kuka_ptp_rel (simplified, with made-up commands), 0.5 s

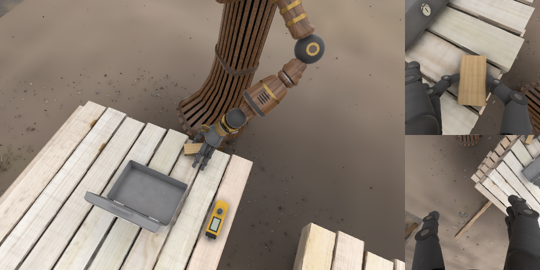R joints 111 -22 6 8 -115 -66, 666 22 1473, 0 0 -100, 0 100 0, 126, tips 0 -75 145, 23 74 147, 0 74 147, -23 74 147. L joints -35 51 86 84 -18 40, 363 536 829, 60 -11 -79, -30 -95 -10, 43, tips 0 32 144, 23 -96 135, 0 -29 146, -23 -92 138. Torso joints 927. Camera 651 1061 1853, -28 -47 -84, -92 39 9

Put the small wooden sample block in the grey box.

R: PTP_REL {A1 -0.26, A2 0.00, A3 0.47, A4 -0.08, A5 -0.23, A6 0.02}
L: PTP_REL {A1 -0.41, A2 4.68, A3 5.70, A4 -27.98, A5 -0.04, A6 39.27}
L: GRIP(28.8)
L: SET_thumb({thumb_x 0.0, thumb_y 4.6, thumb_z 3.4})
L: SET_index({index_x 0.0, index_y 7.7, index_z 4.4})
L: SET_middle({middle_x 0.0, middle_y -4.8, middle_z 4.8})
L: SET_ring({ring_x 0.0, ring_y 2.7, ring_z 1.2})
